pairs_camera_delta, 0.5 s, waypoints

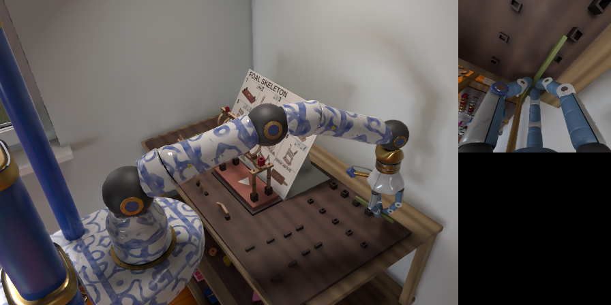R 431 164 1035, 12 83 55, 83 -39 40, 3, tips 0 -13 147, 7 4 146, -6 4 146. Base. Camera 833, -6 -82 -57

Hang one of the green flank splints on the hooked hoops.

position x=-121 y=-158 z=-11 rotation rx=-2.6 ry=-1.6 rz=+4.0 grip=-3 thumb thumb_x=+0 thumb_y=+8 thumb_z=-4 index index_x=-4 index_y=-6 index_z=-3 middle middle_x=+5 middle_y=-7 middle_z=-4 | base forward=+0 left=+0 turn_left=+0.0
